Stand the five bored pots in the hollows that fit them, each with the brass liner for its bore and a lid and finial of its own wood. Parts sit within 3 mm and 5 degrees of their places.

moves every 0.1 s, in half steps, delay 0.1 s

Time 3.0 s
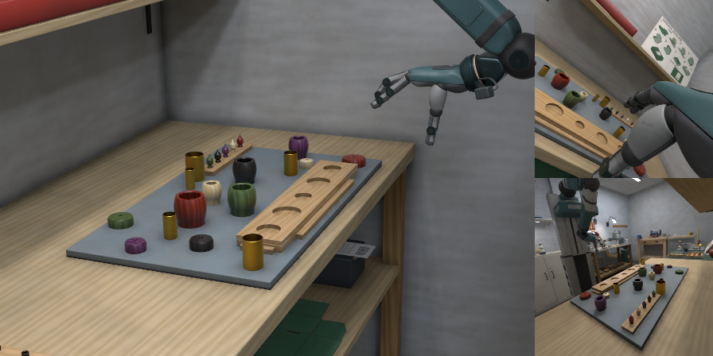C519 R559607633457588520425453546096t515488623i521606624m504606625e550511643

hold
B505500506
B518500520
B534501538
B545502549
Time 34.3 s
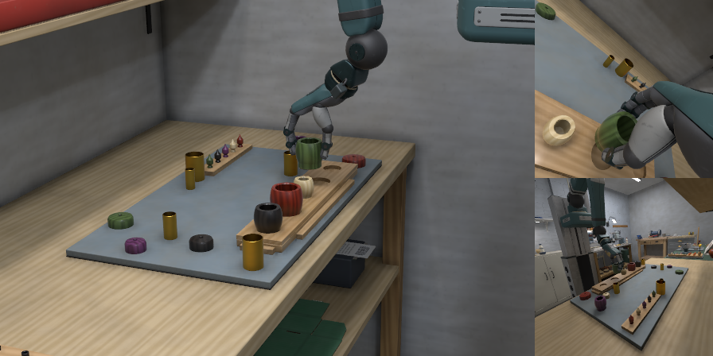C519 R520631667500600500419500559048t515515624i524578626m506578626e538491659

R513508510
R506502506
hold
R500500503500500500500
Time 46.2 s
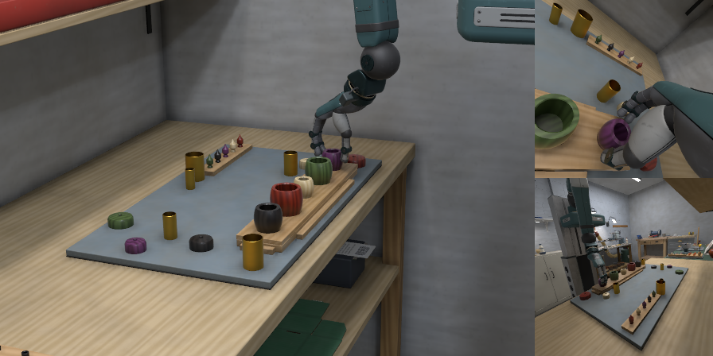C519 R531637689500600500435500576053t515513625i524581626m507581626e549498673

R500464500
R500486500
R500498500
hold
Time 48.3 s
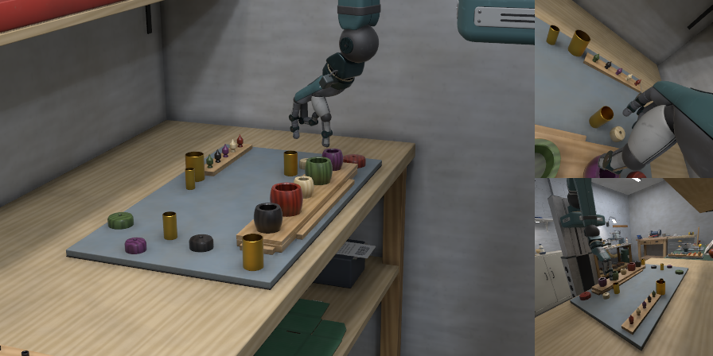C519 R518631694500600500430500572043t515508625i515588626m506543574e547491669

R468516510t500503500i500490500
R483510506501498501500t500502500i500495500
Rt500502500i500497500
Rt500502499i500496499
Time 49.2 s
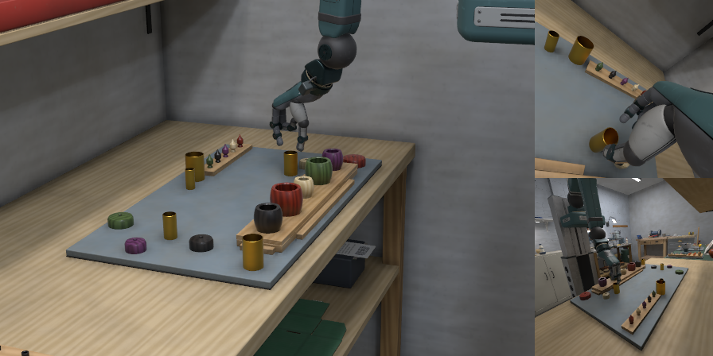C519 R509635696500600500428500570025t515519624i515575626m506543574e544496668

R500528500t500504499i500496499
R497520500t500503500i500496500
R500512500t500504500
R500506500i500497500
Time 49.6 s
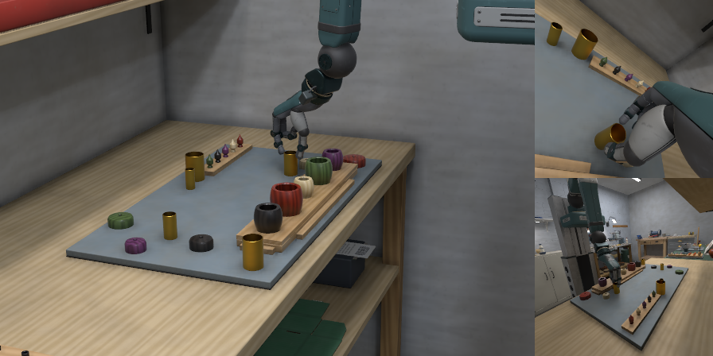C519 R509640696500600500428500570019t515523624i516570625m506543574e544501668

Rt500503500i500496500
Rt500503500
Rt499504500i499496500
Rt500501500i500499500
Rt500505499i500495499m500500498
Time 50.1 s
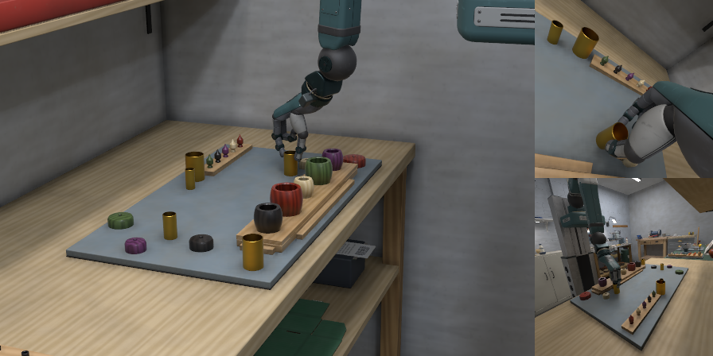C519 R509641696500600500428500570014t515526624i515567625m506543573e543501669

Rt501509498i501491498m500500497
R500498500m500500497
R500492500t501511497i502489497m500500497
R500484494m500500497
R497474472500494500500m500500497
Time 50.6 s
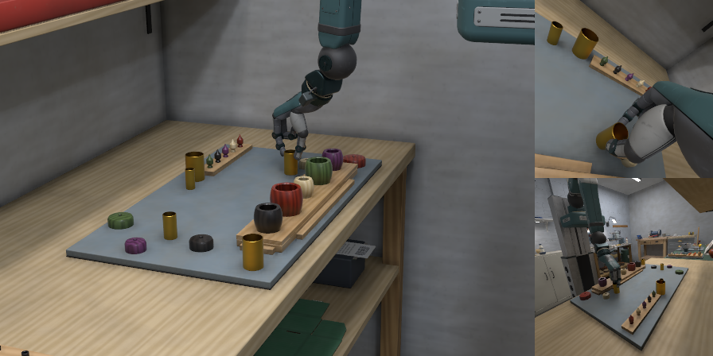C519 R510639696500600500428500569013t515527624i516566625m506543569e544500668

R492466445500490500500t501510498m500500497
R488460418500484500500
R485456404500480500500m500500497
R486456397499478499500
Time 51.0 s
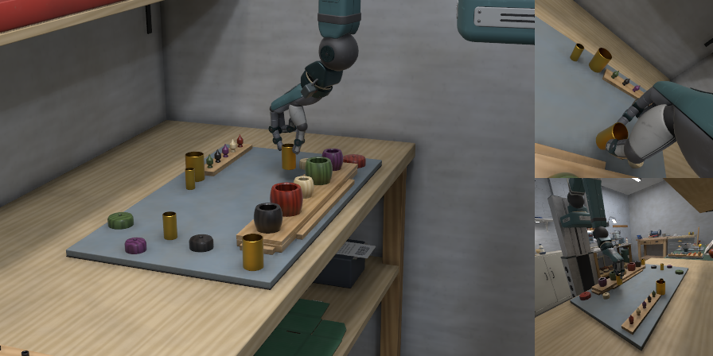C519 R508631681500600501421499562013t515527624i516566625m506543566e540491661

R485460396499478499500
R484464393500476500500m500501498
R483464391500476500500
R483468388499474499500
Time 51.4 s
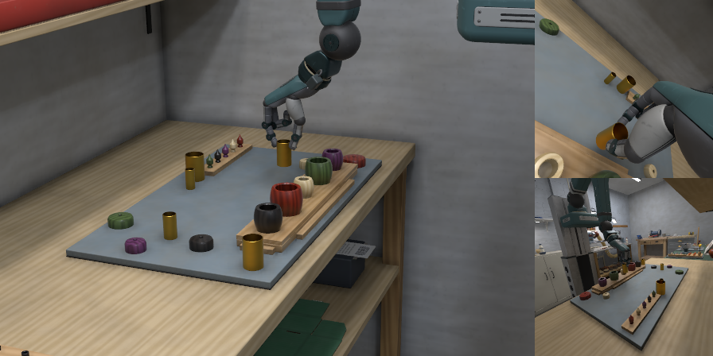C519 R505625663500600501413500550013t515527624i516566625m506544564e536485652

R482470390499474499500
R483478388499472501500
R483484386499472501500
R483492386500470500500
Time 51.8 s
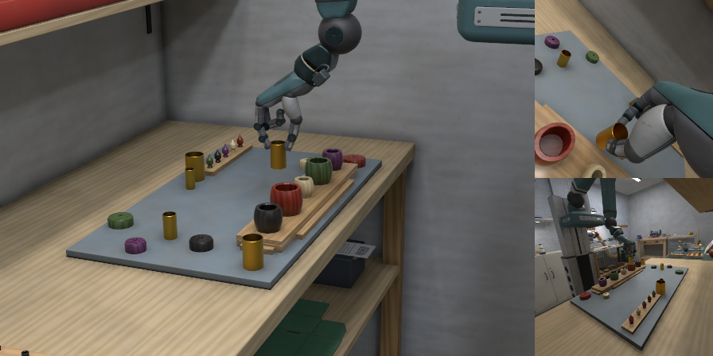C519 R502619641500600500405500532013t515527624i516566625m506544563e532478637

R483498386500470500500
R483506386499470499500
R484510390499472499500
R489512411499478501500
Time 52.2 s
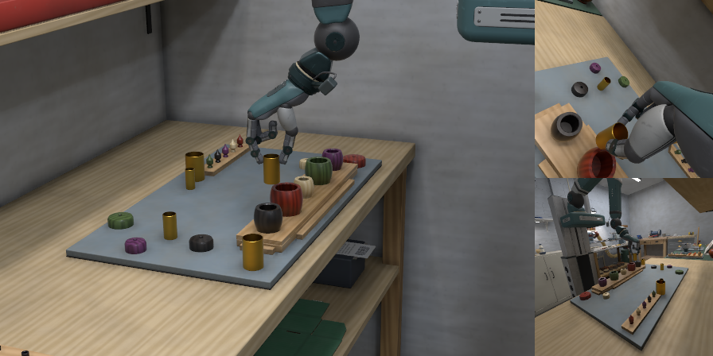C519 R498619617501600500400500509013t515527624i516566625m506544563e527478617

R492510436499484501500
R495506462
R497504480500496500500
R500502492500498500500
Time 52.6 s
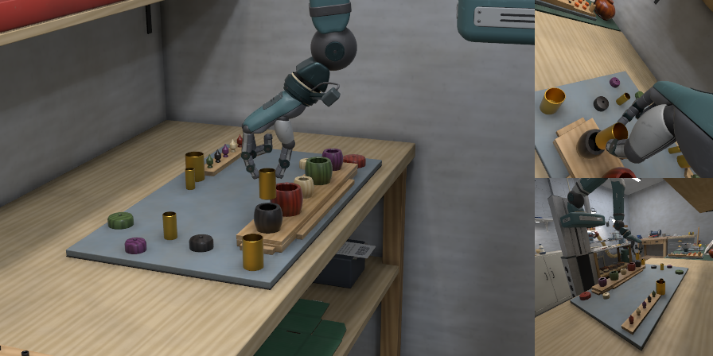C519 R497621608500600500400500502013t515527624i516566625m506544563e526480611

hold
hold
hold
R499508499
R499514499
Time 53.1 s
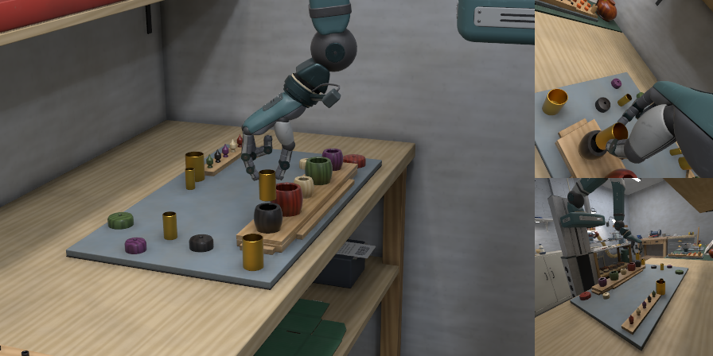C519 R497621607500600500400500501013t515527624i516566625m506544563e526481611

R500516500
R500514500
R501516501
R501516501
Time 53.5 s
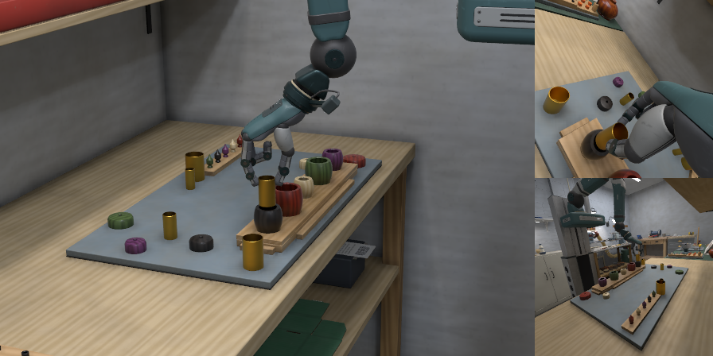C519 R497625607500600500400500501013t515527624i516566625m506544563e524484611

R500510500
hold
R500500500
hold
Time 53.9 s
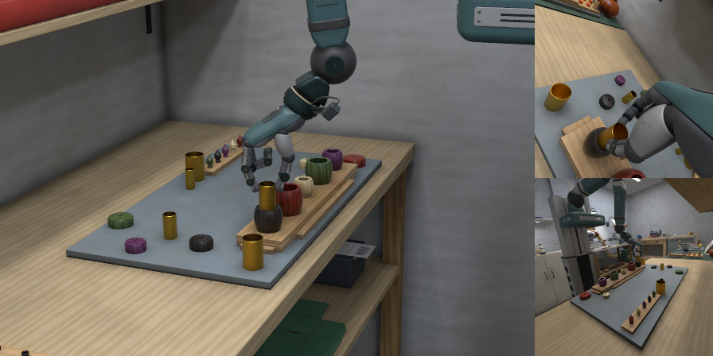C519 R497626607500600500400500501013t515527624i516566625m506544563e524486611

R500502500
R500510500
R500518500
R500524500
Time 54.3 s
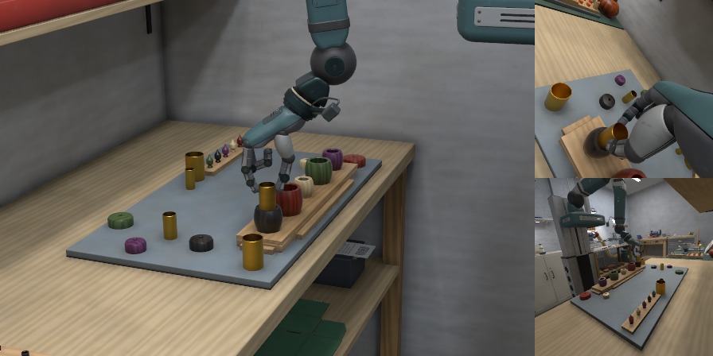C519 R497627607500600500400500501013t515527624i516566625m506544563e524486611

R500524500t501508498i500493498
R500522500t501503500i500498500
R500516500t500499500i500501500
Rt500497500i501503500
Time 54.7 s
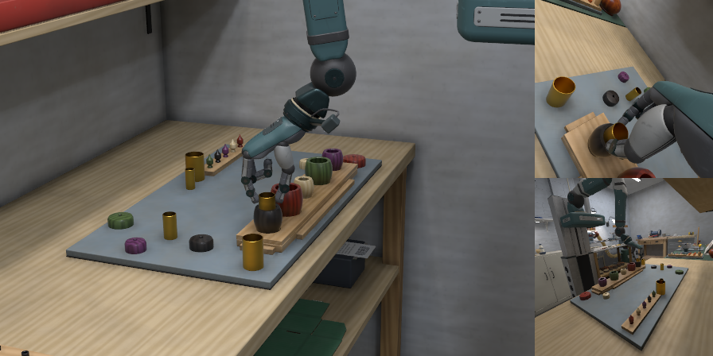C519 R497633607500600500400500501015t516526624i515567626m506544563e522492611

Rt500495500i501504500
hold
Ri500503500m500499503
Ri499502500m500500506
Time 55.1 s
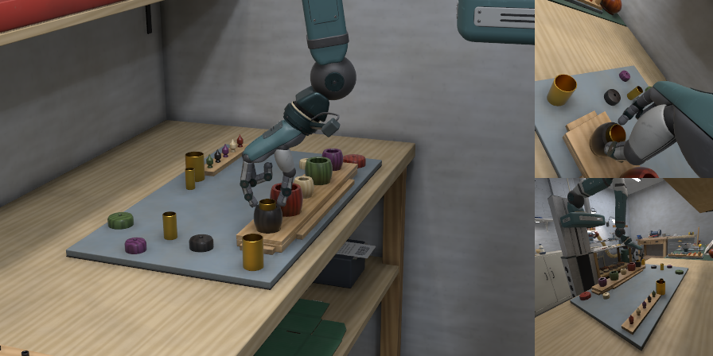C519 R497633607500600500400500501020t515522624i516570626m506544563e522492611

Rm500500506
R500498500i499501500m500500506
R500488500m500500505
R500480494500498500500t500495500i500505500m500500502
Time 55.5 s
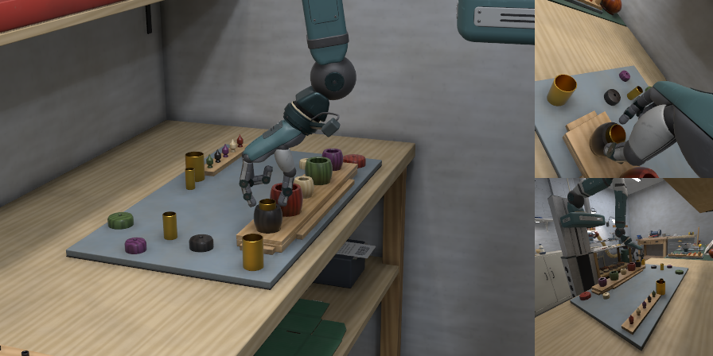C519 R497633607500600500400500501022t515521624i516572625m506544570e522492611

R494482466500490500500i500505500m500500502
R486492431500482500500m500500502
R476504404500476500500
R473514393500474500500
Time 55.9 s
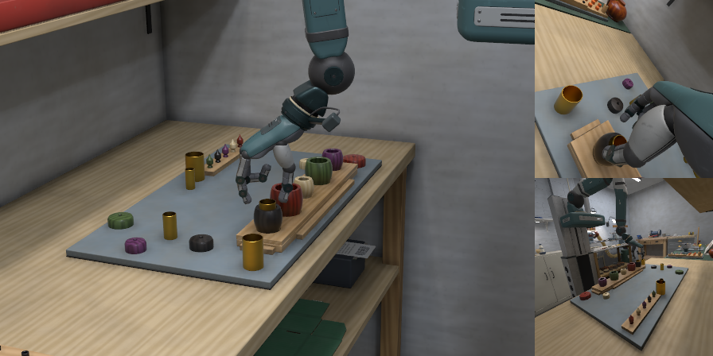C519 R496630601500600500400500495029t515517624i515577626m506544573e523489606

R480518408500478500500
R486516434500486500500
R494512460500492500500
R495506479499496501500
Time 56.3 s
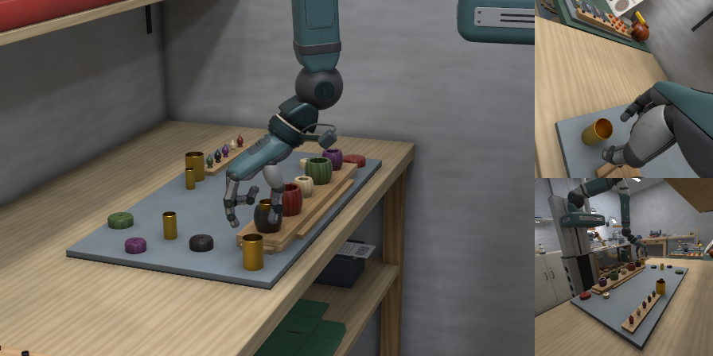C519 R491633582500600500402500479029t515516624i515577626m506544574e523493592

R500502489
hold
hold
hold
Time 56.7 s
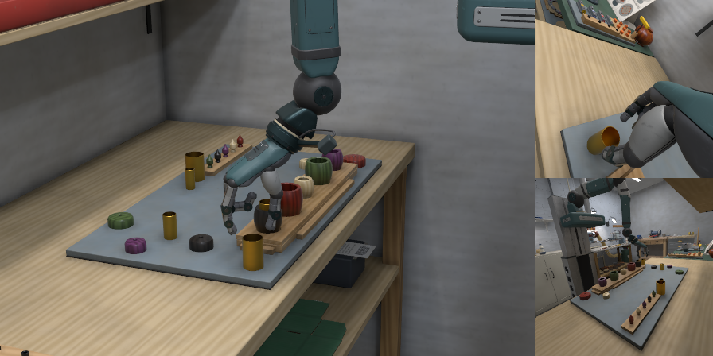C519 R491634580500600500403500478029t515516624i515577626m506544574e524493591

R501514501t500504500i500497500
R501526501t500508499i500493499m500500498
R500530500t500503500i500498500m500500499
R500522500t500506499i500495499m500500498
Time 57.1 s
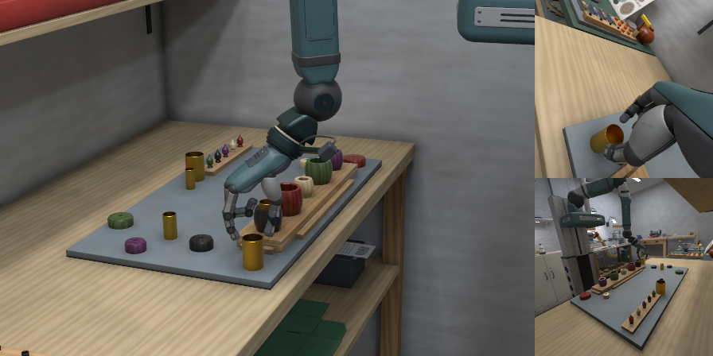C519 R491637580500600500402500478022t515521624i515573625m506544573e523496591

R500512500t500503500i500496500m500500501
hold
R500502500t500498501i500497501
Rt500501500i500498500
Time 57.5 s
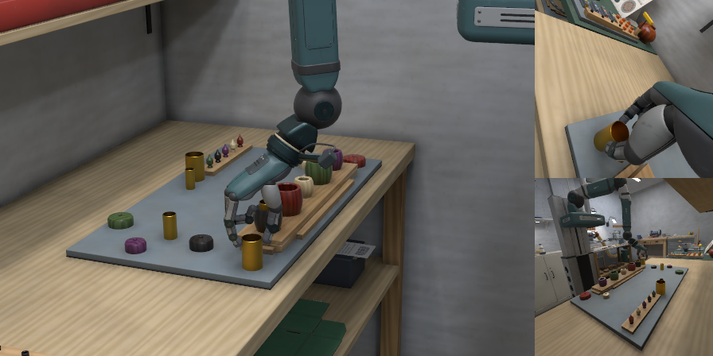C519 R491639580500600500402500478019t515523624i515570625m506543574e522499591

Rt500506499i500495499m500500498
Rt501510498i501492498m500500497
Rm500500497
Rt500511498i501490498m500500497
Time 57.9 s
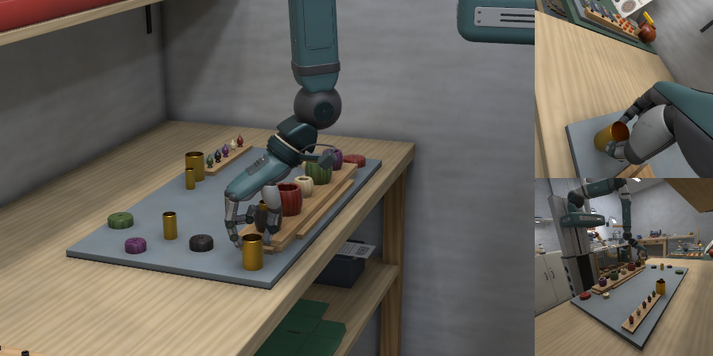C519 R491640580500600500402500478017t515524624i516569625m506544571e522499591

R500498500m500500497
R500492500m500500497
R501482504t501510498m500500497
R507464521501504499500
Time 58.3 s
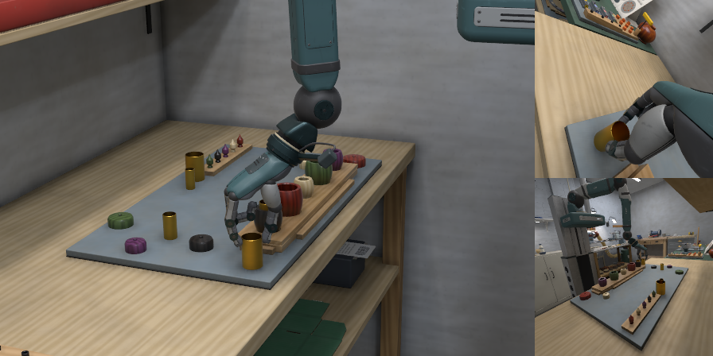C519 R491638580500600500402500478017t515525624i515569625m506544567e523498591

R515446539500508500500m500500497
R519428555500512500500
R523420565500516500500
R524426570500518500500m500501498
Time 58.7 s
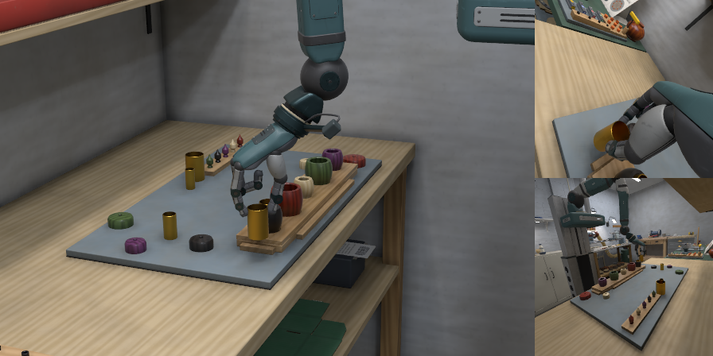C519 R495625590500600500401499486017t515525624i515569625m506544565e525484598

R526440573501518499500
R529464584501522499500
R532486596501526499500
R537500606500528500500
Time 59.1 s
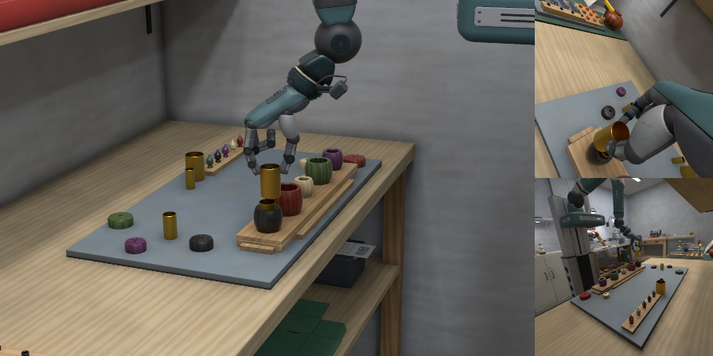C519 R500617604500600500400500498017t515525624i515569625m506545563e528476607

R537502608500530500500
R538504610500532500500
R538504610501532499500
R538504613501532499500
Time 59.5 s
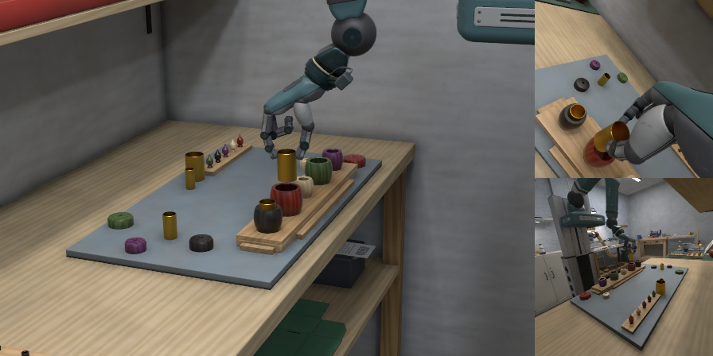C519 R507617625500600499402500520017t515525624i515569625m506545563e529476622

R538504613501532499500
R540504611500534500500
R538504610501534501500
R540504608501532501500
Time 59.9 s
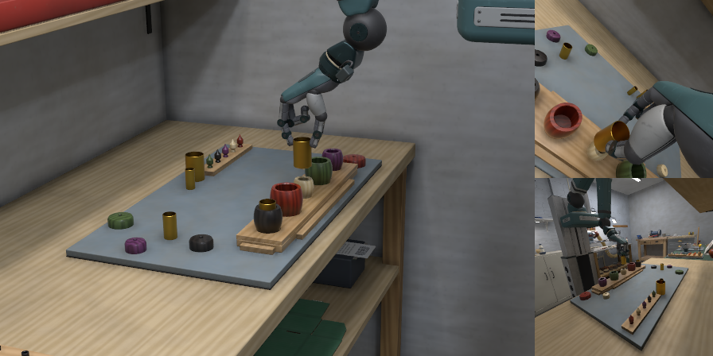C519 R515618649500600499411500545017t515525624i515569625m506545563e535478644

R538506604501530499500
R532506584501524499500
R523504562501516499500
R515502537501510499500
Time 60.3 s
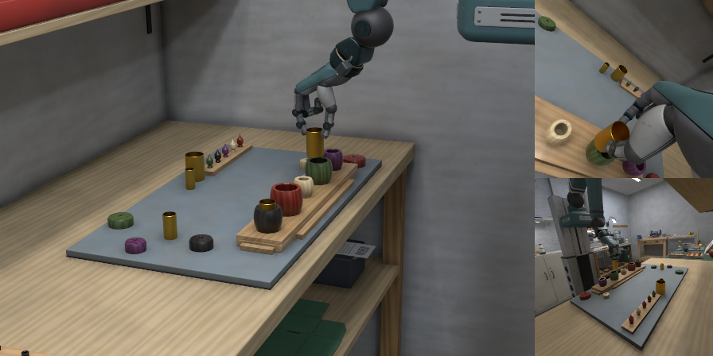C519 R521619665500600500419500559017t515525624i515569625m506545563e541478654

R507500521
R503500508501502501500
hold
hold
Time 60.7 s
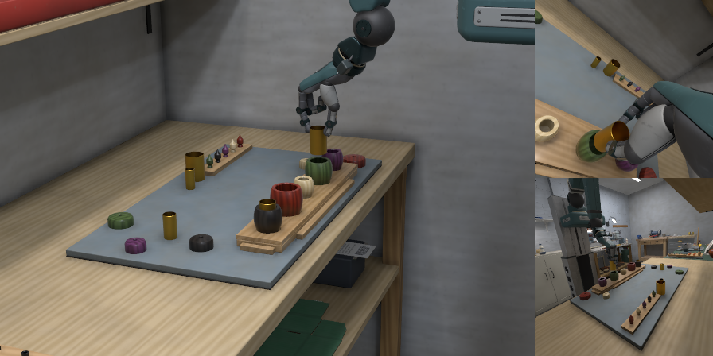C519 R522619668500600500421500561017t515525624i515569625m506545563e543479657

hold
R500508500
R500514500
R500516500
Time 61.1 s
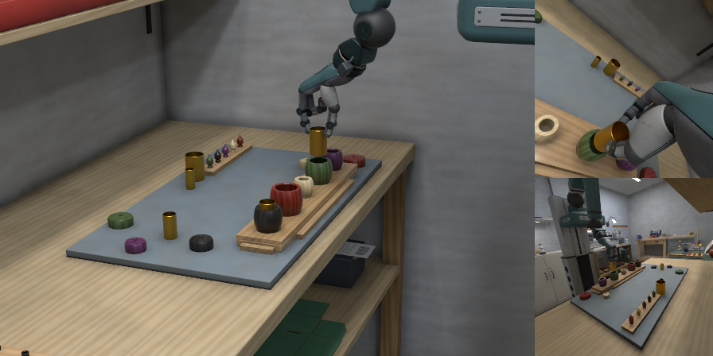C519 R522621669500600500421500561017t515525624i515569625m506545563e543479658

R500514500
R500516500
R500516500
R500512500
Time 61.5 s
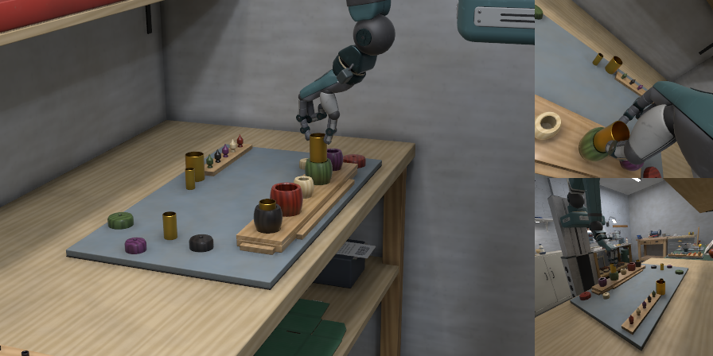C519 R522624669500600500421500561017t515525624i515569625m506545563e541484659

hold
hold
hold
R500510500
R500520500
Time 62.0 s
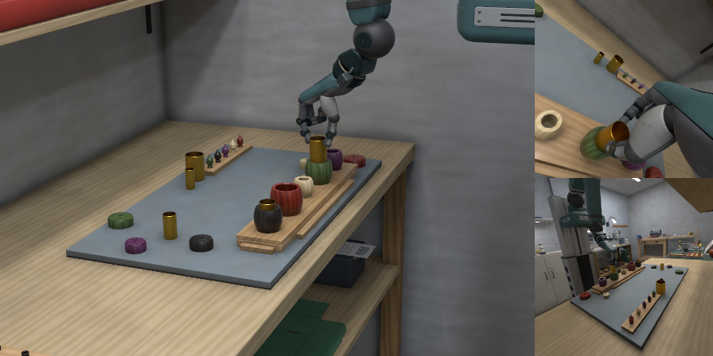C519 R522625669500600500421500561017t515525624i515569625m506545563e541485659

R500528500
R500528500t501507498i501492498
R503524500t500502500i500497500
R500516500t500499500i500501500
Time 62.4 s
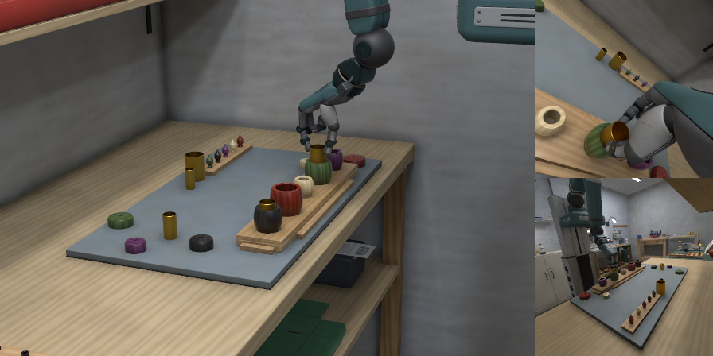C519 R522631668500600500421500561017t515524624i515569625m506545563e539491660

R500508500t500497500i500503500
R500502500t500495500i500505500
Rt500495500i500505500m500499505
Rt500497500m500498507
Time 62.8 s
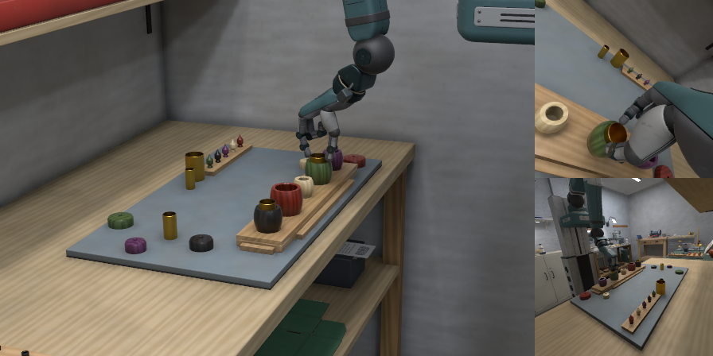C519 R522632669500600500421500561024t515520624i515573626m506545563e539492660

Rm500499507
Rm500500506
R500498500
R500490500m500501503
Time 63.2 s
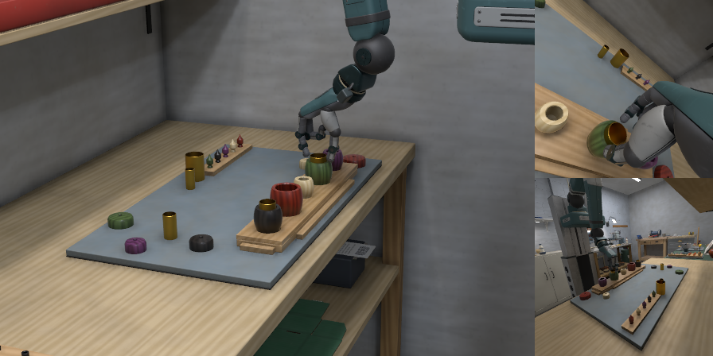C519 R523632669500600500421500561026t515518624i515575626m506543572e539492660

R497478500t500505500i500495500
R473474505500496500500m500500501
R445474508500492500500t500501500i500498500
R417482511499490499500t500504499i500495499
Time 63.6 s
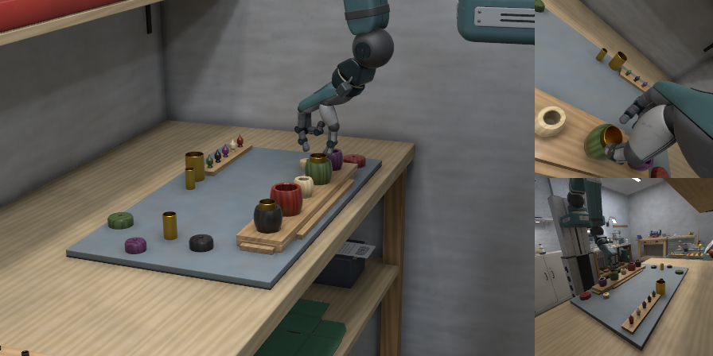C519 R519628669500600500420500560020t515522624i515572626m506544574e539487658

R403490511499488499500t500502500i500498500
R397500511500488500500t500503500i500496500
R396510513500488500500t501506499i501493499m500500497
R396516513500490500500t500499500i500501500m499500500
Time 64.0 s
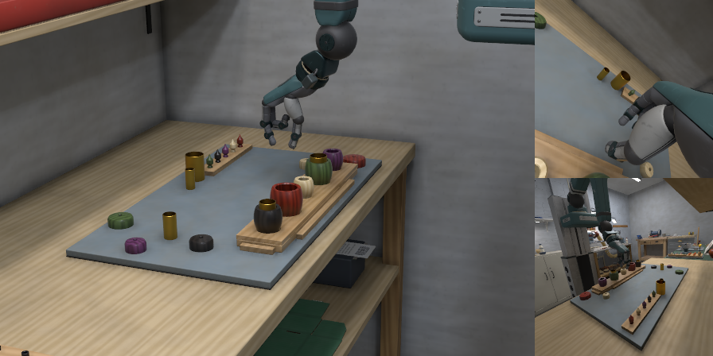C519 R500627672501600500415500553016t515525624i515568625m506543574e535487653

R396516513501492501500m500500501
R397518511500492503500
R397520511501492501500
R398524513500492500500
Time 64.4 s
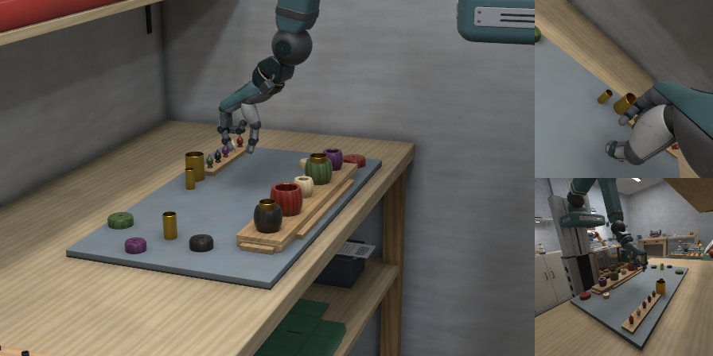C519 R481630674500600500413500549017t515524624i515569625m506543574e532493650

R404526513500494500500
R425522508
R448516505500498503500
R472508503
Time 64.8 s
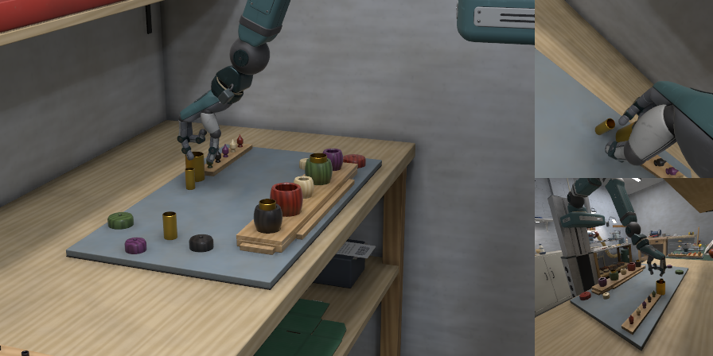C519 R462635677501600500410501545018t515524624i515570625m506543574e528505648

R484506502
hold
hold
hold
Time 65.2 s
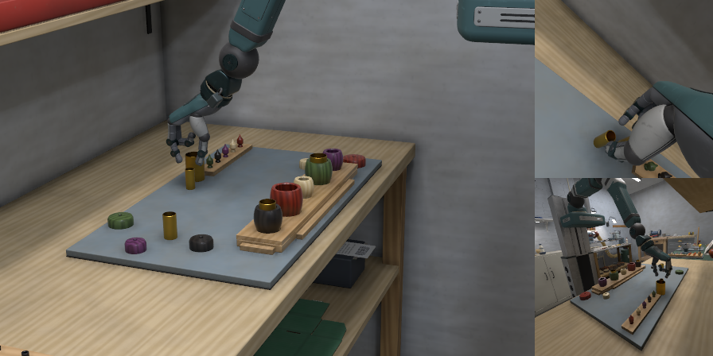C519 R458636677500600500410500544018t515524624i515570625m506543574e528509647

R501514499
R500526500t500504500i500496499m500500499
R500530500t500503500i500497500m499500500
R500522500t500503500i500497500
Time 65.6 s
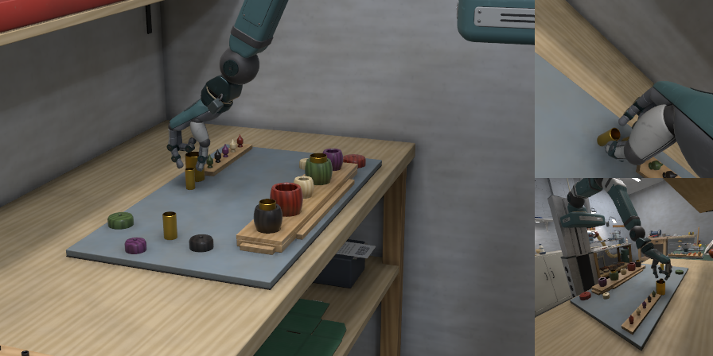C519 R458640677500600500410500544014t515526624i515567625m506543574e527513647

R501514499t500503500i500497500m500500501
Rt500503500i500496500
Rt500503500i500496500
Rt500503500i500496500
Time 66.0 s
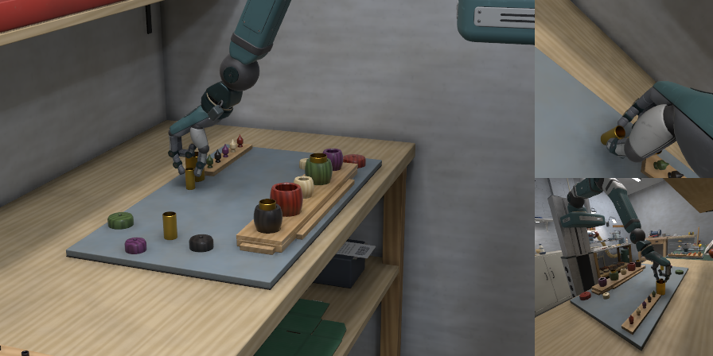C519 R458642677500600500410500544009t515529624i516564625m506543575e527515647

Rt500503500i500496500
Rt500503500i500495500
Rt500501499i500498499m500500499
Rt500505499i501494498m500500497
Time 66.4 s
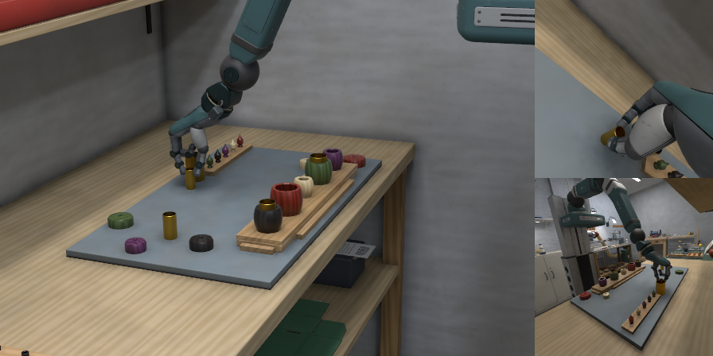C519 R458642677500600500410500544007t515530624i515562626m506543575e527515647

Rt500508498i501492497
R500492500m500500497
R504484499t501510498i501492498m500500497
R522474488m500500497
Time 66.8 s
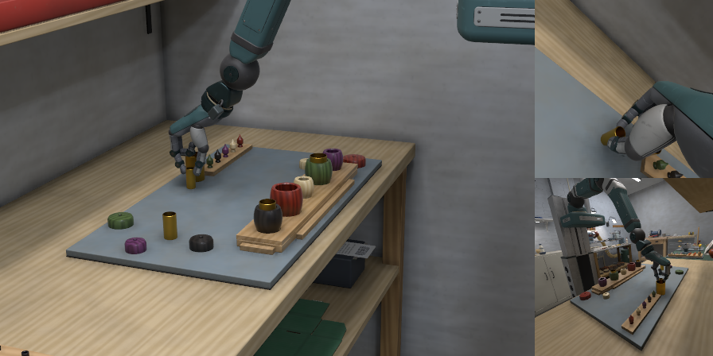C519 R458641677500600500410500544006t515531624i516560625m506544571e527513647

R545470477500498500500t501510497i501491497m500500497
R567464465m500500497
R582460459m500500497
R587460456m500500497
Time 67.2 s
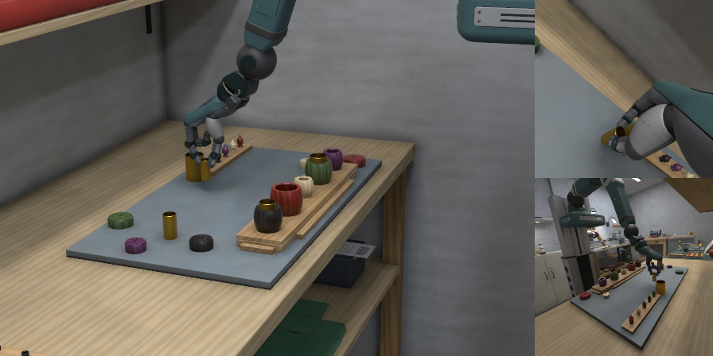C519 R471634671500600500410500544006t515532624i516561625m507544567e528500647

R589464455
R587468454m500500497
R590472454
R591478452
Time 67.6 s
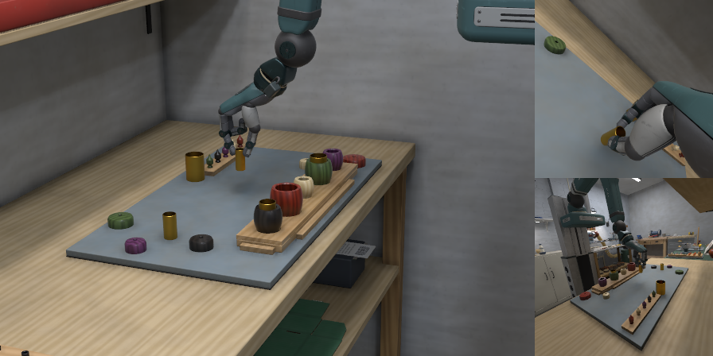C519 R489627661499600500410499543006t515532624i516561625m507544564e531488645

R591480452m500501499
R590486454
R586492458501498499500
R567498465
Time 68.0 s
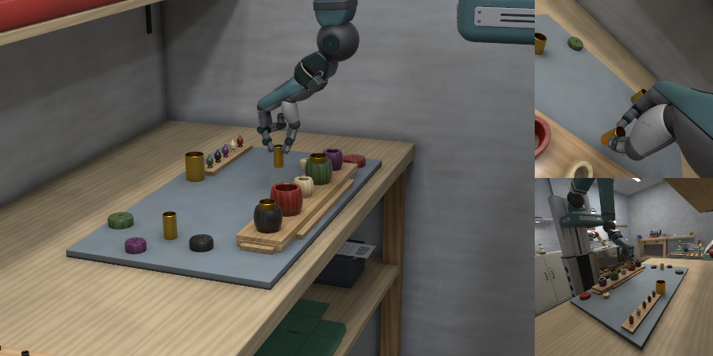C519 R507624652500600500410499543006t515532624i516561625m507545563e532483644

R548502474
R528504485499500499500
R515502493
hold
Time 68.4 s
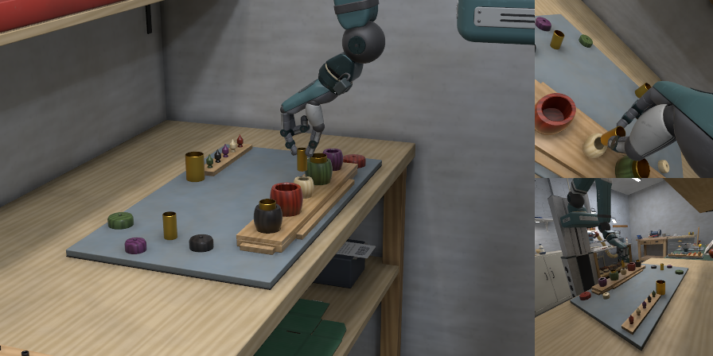C519 R514624648500600500409500542006t515532624i516561625m507545563e532484644

hold
hold
R500508500
R500516500
R500518500
